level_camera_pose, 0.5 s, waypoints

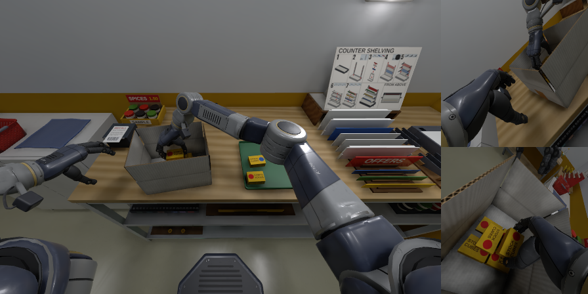R -188 471 392, 9 100 1, -98 9 -17, 65, tips 15 7 125, 24 87 126, 6 87 125, -10 42 56, -22 41 51. L -379 388 270, 13 93 35, -32 38 -87, 84, tips 15 3 125, 21 -96 125, 4 -96 126, -13 -97 122, -28 -97 106. Base. Head 0 47. Camera 566, 0 74 67, 100 0 0
R453618348509600501402509483065t500500500i500500500m500500500r500500500l500500500 L405597318513593535468538413084t500500500i500500500m500500500r500500500l500500500 B500500500 E500500

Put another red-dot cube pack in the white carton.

R453627348508600501402508483050t500511500i500495500m500494499r500499501 L405597318513593535468537413083i500501500 B499501500
